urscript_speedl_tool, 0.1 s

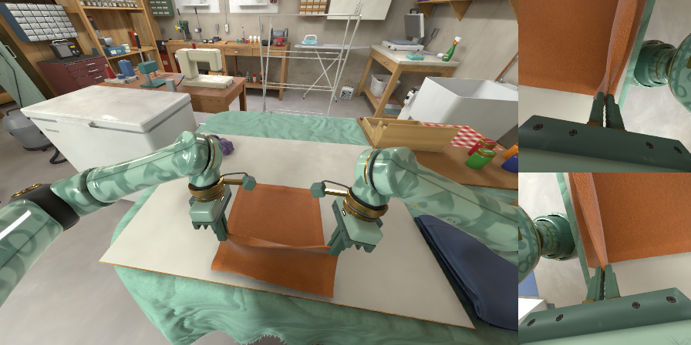R 169 396 184, -18 97 -16, 12 19 97, 4. L -88 396 221, 12 97 -21, -14 -19 -97, 6. Base. Head 8 42. Camera 1299, 0 67 74, 100 0 0

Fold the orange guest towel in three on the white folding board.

speedl(in_tool([-0.004, 0.063, 0.040, 0.25, -0.02, 0.04]), a=5) # right
rq_move(240) # right
speedl(in_tool([-0.009, -0.068, 0.042, -0.26, -0.04, -0.05]), a=5) # left
rq_move(238) # left
set_base([0.000, 0.000, 0.00])
set_head([0.00, 0.00])
